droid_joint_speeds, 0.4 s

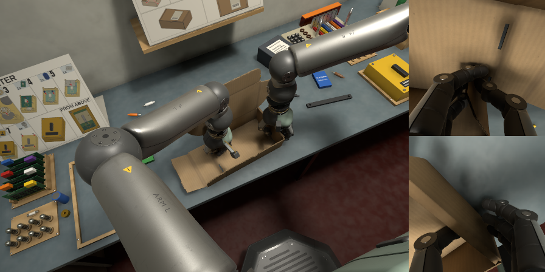R joints 89 14 -114 87 -70 1 -78, 514 -82 35, -3 -7 -100, -49 -87 7, 16, tips 0 -19 143, 23 16 146, 0 15 145, -23 22 147. L joints 86 25 -111 91 -65 -13 77, 553 128 22, 14 2 -99, -19 98 0, 0, tips 0 4 143, 23 6 141, 0 -11 148, -23 -1 144. Torso joints 763. Base. Camera 179 243 763, 51 -11 -85, -38 -92 -11

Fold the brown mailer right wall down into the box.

[0.00, 0.00, 0.00, -0.01, 0.00, 0.00, 0.00, 0.84, 0.000, -0.021, 0.005, 0.000, 0.023, 0.003, 0.000, 0.026, 0.003, 0.000, 0.016, 0.002, 0.00, 0.00, 0.00, 0.00, 0.00, 0.00, 0.00, 1.00, 0.000, 0.000, 0.000, 0.000, 0.000, 0.000, 0.000, 0.000, 0.000, 0.000, 0.000, 0.000, 0.000, 0.000, 0.000, 0.000]
